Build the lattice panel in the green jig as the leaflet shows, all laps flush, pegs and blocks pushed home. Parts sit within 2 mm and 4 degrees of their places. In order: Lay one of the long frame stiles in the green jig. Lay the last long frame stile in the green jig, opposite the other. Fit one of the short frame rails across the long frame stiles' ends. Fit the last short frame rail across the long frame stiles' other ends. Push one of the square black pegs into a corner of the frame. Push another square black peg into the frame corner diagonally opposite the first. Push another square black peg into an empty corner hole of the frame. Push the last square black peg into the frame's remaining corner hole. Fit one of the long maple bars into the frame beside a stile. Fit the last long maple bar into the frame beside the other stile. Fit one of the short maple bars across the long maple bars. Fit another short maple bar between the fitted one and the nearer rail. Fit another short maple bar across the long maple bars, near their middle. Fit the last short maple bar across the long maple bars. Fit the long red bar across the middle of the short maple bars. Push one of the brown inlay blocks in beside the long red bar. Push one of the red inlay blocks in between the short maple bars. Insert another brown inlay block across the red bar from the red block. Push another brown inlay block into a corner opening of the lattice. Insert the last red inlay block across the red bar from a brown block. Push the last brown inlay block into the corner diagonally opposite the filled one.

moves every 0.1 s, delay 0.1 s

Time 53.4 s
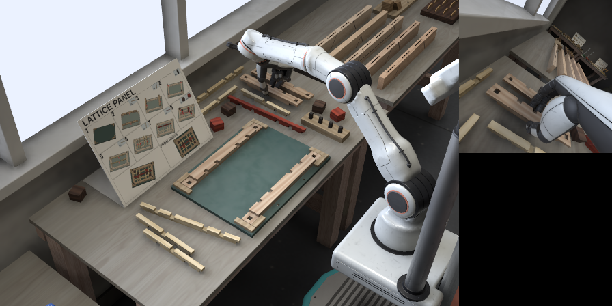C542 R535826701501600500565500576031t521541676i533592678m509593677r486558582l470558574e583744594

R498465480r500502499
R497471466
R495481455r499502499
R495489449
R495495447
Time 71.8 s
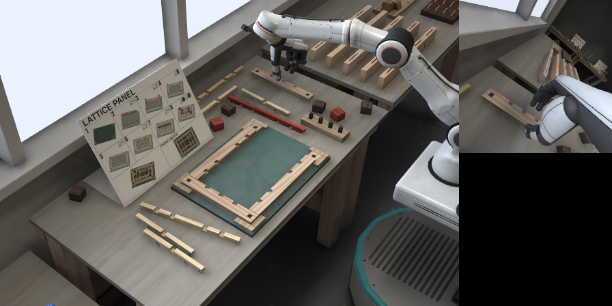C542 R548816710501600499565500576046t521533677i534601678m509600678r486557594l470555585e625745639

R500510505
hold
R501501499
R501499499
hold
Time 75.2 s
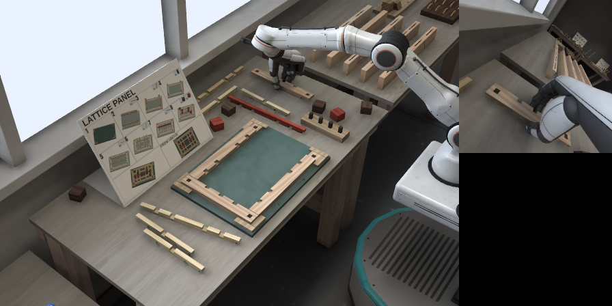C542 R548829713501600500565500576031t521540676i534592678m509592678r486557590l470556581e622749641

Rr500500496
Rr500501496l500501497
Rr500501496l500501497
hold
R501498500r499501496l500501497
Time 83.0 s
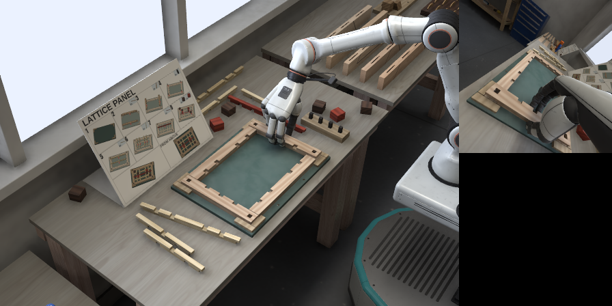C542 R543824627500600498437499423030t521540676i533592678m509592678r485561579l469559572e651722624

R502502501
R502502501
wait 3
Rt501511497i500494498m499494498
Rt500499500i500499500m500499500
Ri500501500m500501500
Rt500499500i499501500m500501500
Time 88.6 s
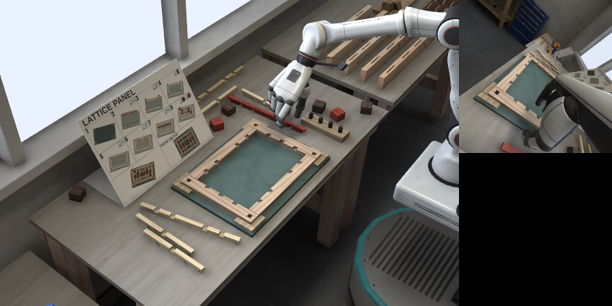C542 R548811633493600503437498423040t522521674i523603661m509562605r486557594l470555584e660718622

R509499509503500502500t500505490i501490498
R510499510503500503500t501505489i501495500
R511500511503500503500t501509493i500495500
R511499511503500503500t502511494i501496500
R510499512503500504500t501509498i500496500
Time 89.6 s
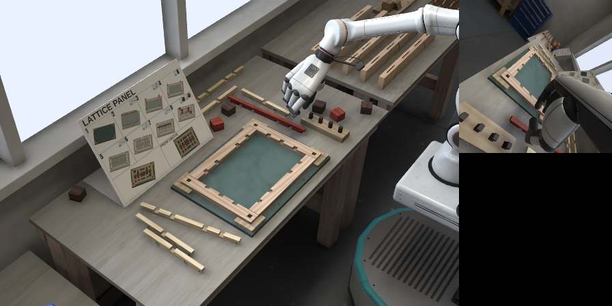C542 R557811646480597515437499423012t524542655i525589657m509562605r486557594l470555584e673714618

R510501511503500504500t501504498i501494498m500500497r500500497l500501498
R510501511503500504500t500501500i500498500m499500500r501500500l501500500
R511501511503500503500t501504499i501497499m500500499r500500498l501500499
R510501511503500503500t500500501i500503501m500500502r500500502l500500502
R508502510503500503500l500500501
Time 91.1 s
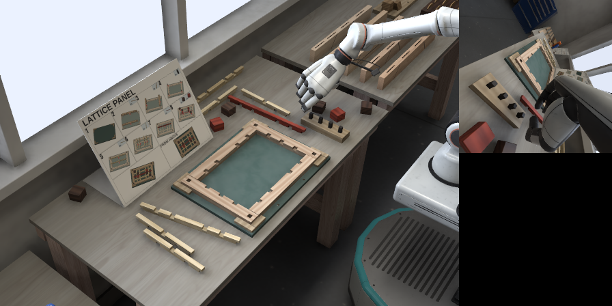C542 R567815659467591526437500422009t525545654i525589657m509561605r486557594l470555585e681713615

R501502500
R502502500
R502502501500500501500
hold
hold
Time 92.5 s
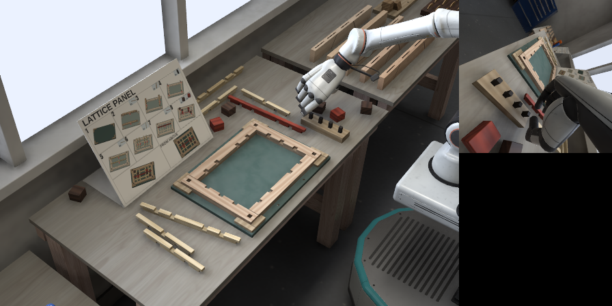C542 R567821659467591526436499423009t525545654i525589657m509561605r486557594l470555585e679713616

R500509500
R501504499
hold
hold
hold
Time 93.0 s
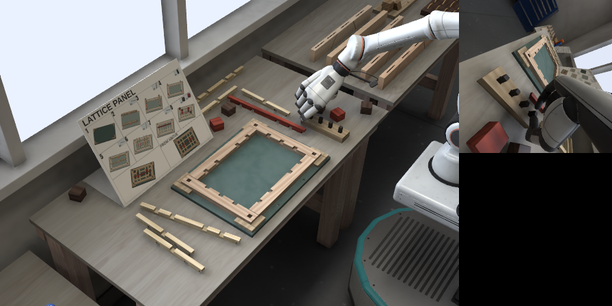C542 R567826659467591527436499423009t525545654i525589657m509561605r486557594l470555585e677714618

Rt500504500i501497500
Rt500506500i501495500
hold
Ri500495500
Rt500497500i500495500
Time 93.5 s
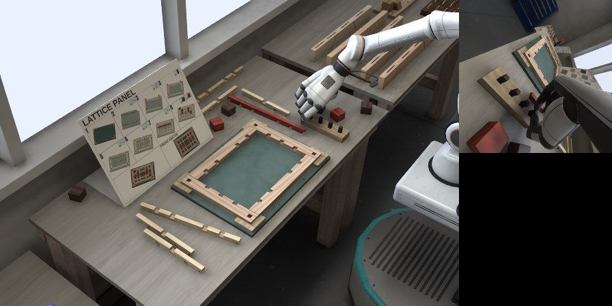C542 R567826659467591527436499423001t525550655i526584657m509561605r486557594l470555585e677714618

Ri500495500
Ri501495500
Ri501495500
Ri501494500
Rt500504499i500498498r500500499
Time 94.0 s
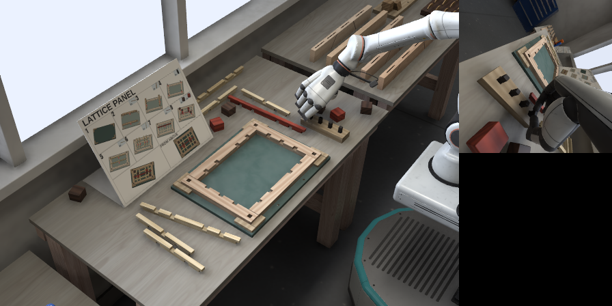C542 R567826659467591527436499423002t525546655i527578658m509561605r486557594l470555585e677714618

Rt500507498i500498497m500500496r500500496l500501497
Rt500508498i500497497m500499495l501501496
Rt501507498i501495497m500500495r500500496
Rm500500495r500500496l501501496
Rm500500495r500500496
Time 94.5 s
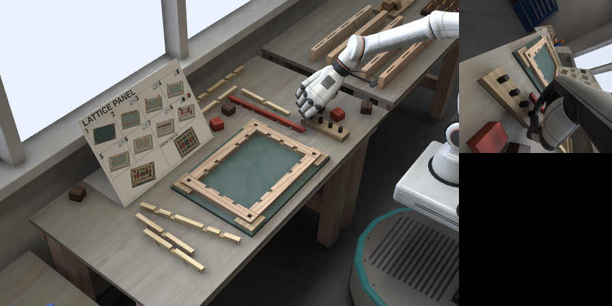C542 R567826659467591527436499423000t524549654i526578657m509561600r486557589l470556581e677714618

Rm500500496r500501496l500501497
Rm500500496r500501496l500501497
Rm500500496r500501496l500501497
R501495500
R500488500m500501497r499501497l500501497
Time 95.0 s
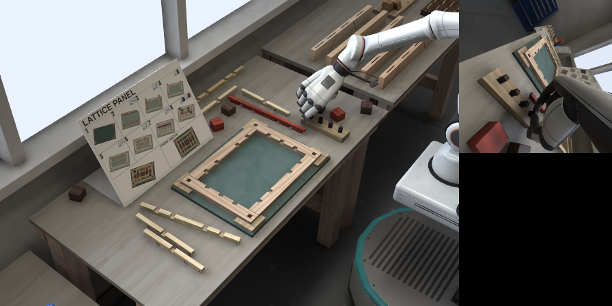C542 R567826659467591527436499423000t524549654i526578657m509561593r486558583l470558575e677714618

R499478500
R495471499
R481471496m500502498r500502499
R467477492
R457485489
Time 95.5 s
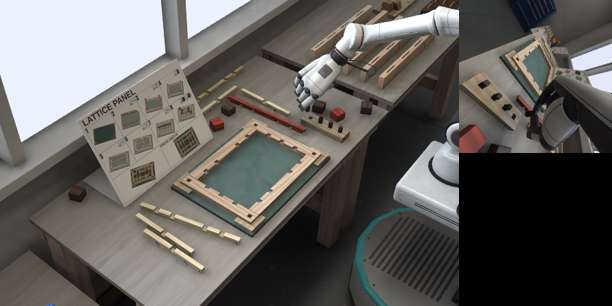C542 R561814658467591527436499423000t524549654i526578657m509563589r486560580l469559573e680713616

R453491488500499500500
R450496488
R450499488
R452500488500499502500
R456501489
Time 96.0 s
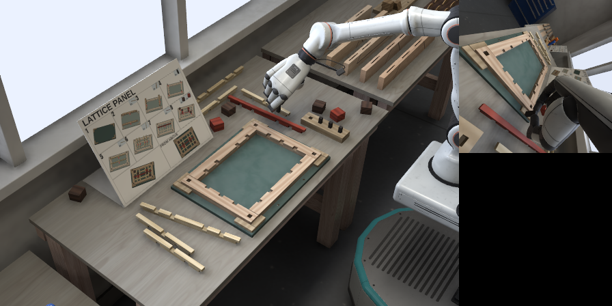C542 R534811651469591526437501422000t524549654i526578657m509564589r486560580l469559573e663717622

R463502491
R472504493
R482505495
R491506498
R498503499
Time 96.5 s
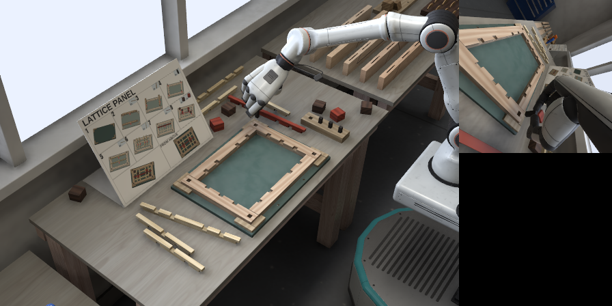C542 R518814647468591526437501422000t524549654i526578657m509564589r486560580l469559573e649722625

hold
hold
hold
hold
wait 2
R501500501498499499500
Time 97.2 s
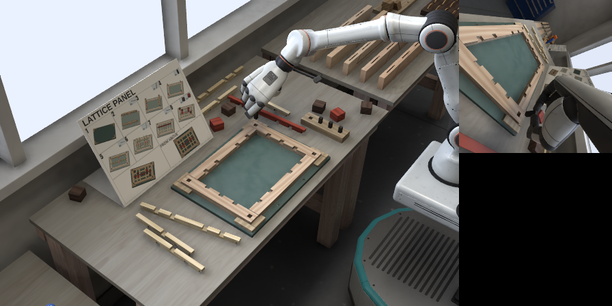C542 R518814647467591526437500422000t524549654i526578657m509564589r486560580l469559573e649723625

R501502501496499497500
R500506502495500495500
R499507502493500494500
R499508502492499493500
R500508503492499493500
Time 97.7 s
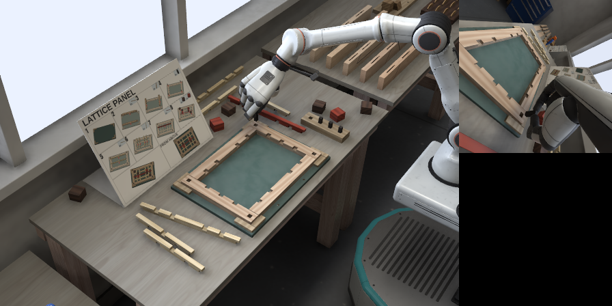C542 R518817647473594519438498422000t524549654i526578657m509564589r486560580l469559573e644726628

R500506502494499495500
R501503501497500497500
R501502500499500499500
R501503500
R500503500
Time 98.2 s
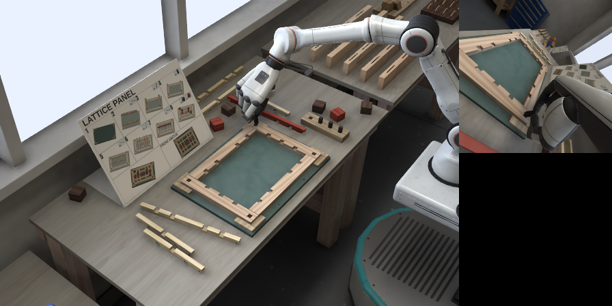C542 R518820647481598510439496421000t524549654i526578657m509564589r486560580l469559573e639730632

R500501500
R499500501
R498499502
R501500500503500505500
R504501498507500509500
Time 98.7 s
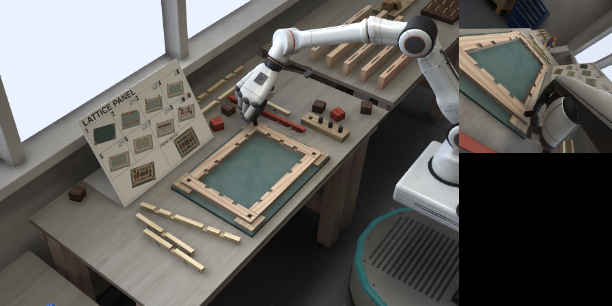C542 R517822648481598510439496421000t524549654i526578657m509564589r486560580l469559573e637731632

R507500496509500511500
R506501496508500511500
R505501498505500507500
hold
hold
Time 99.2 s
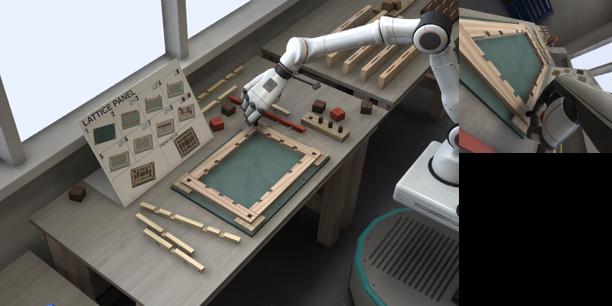C542 R518823647465591522439496421000t524549654i526578657m509564589r486560580l469559573e646725627

R501500500
R501502500
R502503500
R502503500
hold
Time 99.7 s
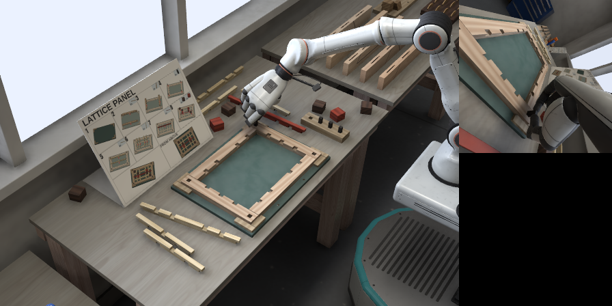C542 R518824647465591522439496421000t524549654i526578657m509564589r486560580l469559573e646725627

Ri500495498r499501499
hold
hold
Rt501503499i501497499
Rt500499500i500500499r501500500
Ri500501500
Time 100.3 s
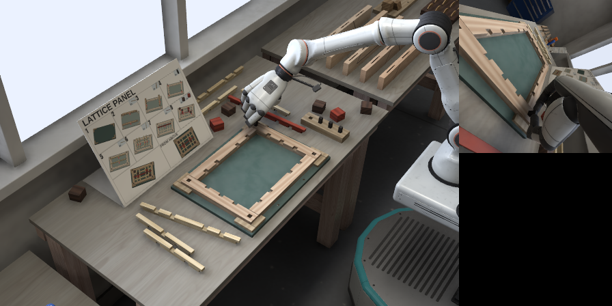C542 R518824647465591522439496421000t524549654i526578657m509564589r485561580l469559573e646725627

Rt500498500i500502500
Rt500498500i500502500
Rt500497500i499503500r499500500
Rt500495500i499508500m500498506r499500504l500498504
Rt500497500m500497510r499498506
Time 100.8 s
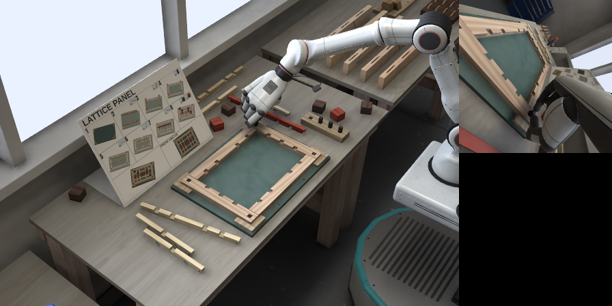C542 R518824647465591522439496421005t524546654i526581657m509564589r486561580l469559573e646725627

Rt500499500m499498512r500499504l501498508
Rt500501500m499500509r500497506l501498506
Rm500501506r500498505l500500504
Rm500500503r500498505l500500502
Rm500500502r500500503l501500502
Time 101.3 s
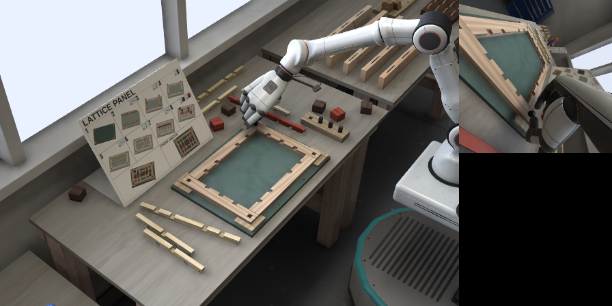C542 R518824647465591522439496420010t524544654i525589657m509562603r486557589l469556581e646725627

Rr500500503l501500502
Rr500500503l501500502
Rm500500501r500500502l501499501
hold
R501496500
R501492500
R502488501
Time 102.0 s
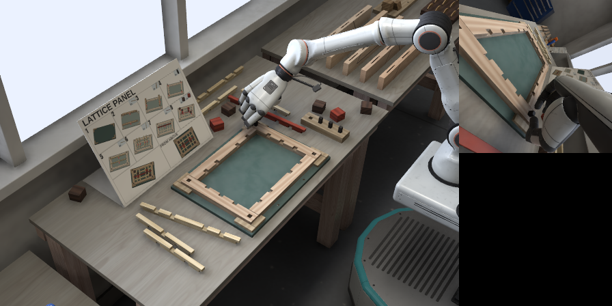C542 R518824647465591522439496421009t524544654i525589657m509561605r486557594l470555584e646725627

R504486503
R508489507
R513495511
R512502511
R507506507
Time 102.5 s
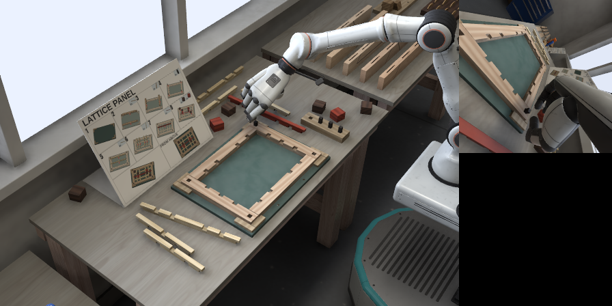C542 R521819650465591522439496420009t524544654i525589657m509561605r486557594l470555584e649723627

R503508502
R502508500
R501505499
hold
hold
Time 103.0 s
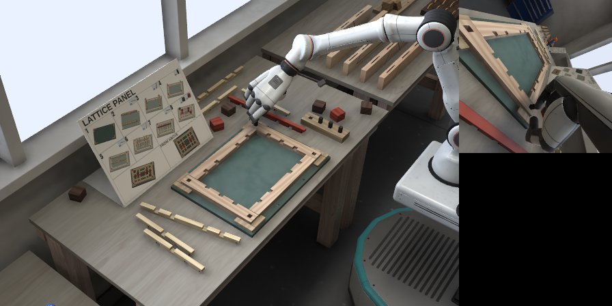C542 R522822651465591522439496421009t524544654i525588656m509561605r486557594l470555584e649723628

hold
R502497500
R502491500i499501500
R503481500i499501500
R507475500
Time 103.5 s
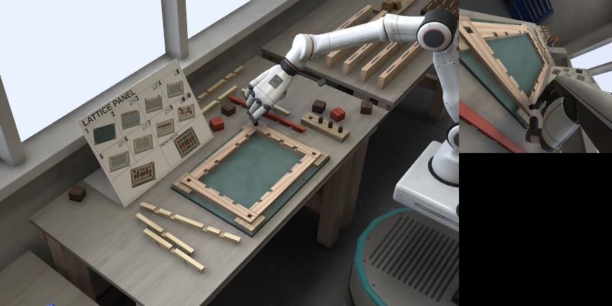C542 R522821651465591522439496421009t524544654i525588657m509561605r486557594l470555584e649723628

R520477499
R534484497501501500500
R545490496i500499500
R550495496501501499500
R553499496
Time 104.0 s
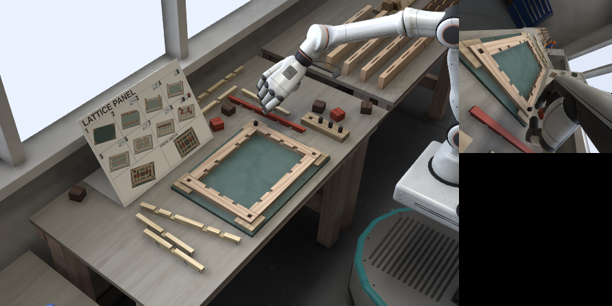C542 R535811650464591523439496421010t524544654i525589657m509561605r486557594l470555584e663717622

R554500495
R553500495500501498500
R553501495
R552503495501501498500
R548506496
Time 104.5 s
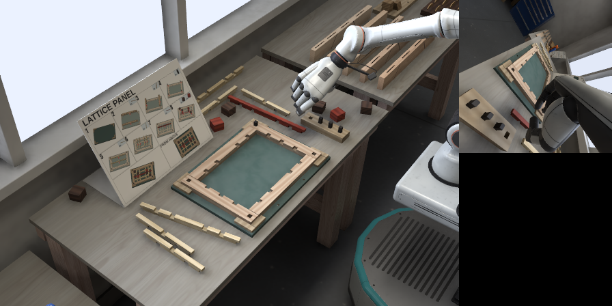C542 R564811648465590524438497422009t524544654i525589657m509561605r486557594l470555584e686713611

R538510497
R529512498
R516511499
R507509500
R502506500
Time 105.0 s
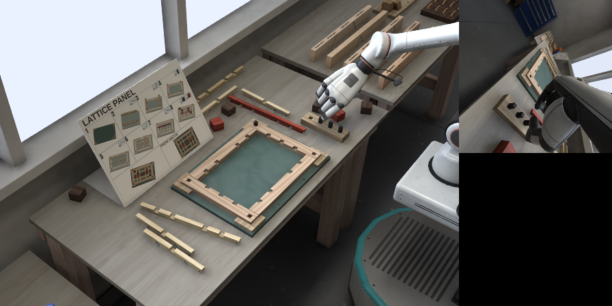C542 R582816646465590526437498422009t524544654i525589657m509561605r486557594l470555584e697714603

hold
hold
hold
hold
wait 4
R500500501
